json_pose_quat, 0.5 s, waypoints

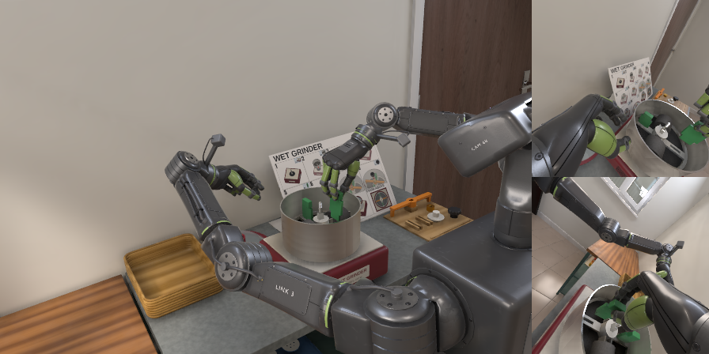R 477 -12 266, 8 23 -97, 0 97 23, 9, tips 15 32 125, 24 55 125, 6 57 125, -10 43 56, -22 42 51. L 617 138 263, -40 -62 -67, -84 54 1, 26, tips 15 -26 124, 24 -67 125, 6 -68 125, -10 -40 66, -21 -39 59. Base. Camera -290 590 748, 81 -43 -40, -50 -86 -8
{"right": {"position": [0.477, -0.012, 0.266], "rotation": [0.039, 0.003, 0.992, 0.116], "gripper": 0.009, "thumb": [0.015, 0.032, 0.125], "index": [0.024, 0.055, 0.125], "middle": [0.006, 0.057, 0.125], "ring": [-0.010, 0.043, 0.056], "little": [-0.022, 0.042, 0.051]}, "left": {"position": [0.617, 0.138, 0.263], "rotation": [0.356, 0.442, -0.801, 0.192], "gripper": 0.026, "thumb": [0.015, -0.026, 0.124], "index": [0.024, -0.067, 0.125], "middle": [0.006, -0.068, 0.125], "ring": [-0.010, -0.040, 0.066], "little": [-0.021, -0.039, 0.059]}, "base": [0.000, 0.000, 0.000]}

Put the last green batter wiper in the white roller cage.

{"right": {"position": [0.475, -0.007, 0.235], "rotation": [0.042, 0.003, 0.992, 0.119], "gripper": 0.000, "thumb": [0.018, 0.053, 0.117], "index": [0.022, 0.045, 0.122], "middle": [0.005, 0.048, 0.120], "little": [-0.021, 0.042, 0.051]}, "left": {"position": [0.618, 0.137, 0.264], "index": [0.024, -0.068, 0.126]}}
